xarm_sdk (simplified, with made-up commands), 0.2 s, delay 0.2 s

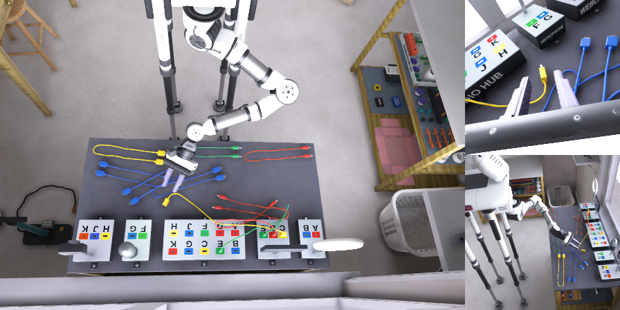R 693 -137 845, 75 -44 -49, -55 -83 -9, 36. Base. Camera 1049 -52 1980, -38 13 -92, 8 99 10
arm.set_servo_cartesian([693.2, -137.2, 844.5, -169.7, -59.9, -42.2])
arm.set_gripper_position(276)
base.move(0.0, 0.0, 0.0)

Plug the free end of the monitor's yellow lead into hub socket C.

arm.set_servo_cartesian([693.0, -137.7, 831.0, -179.4, -61.0, -29.5])
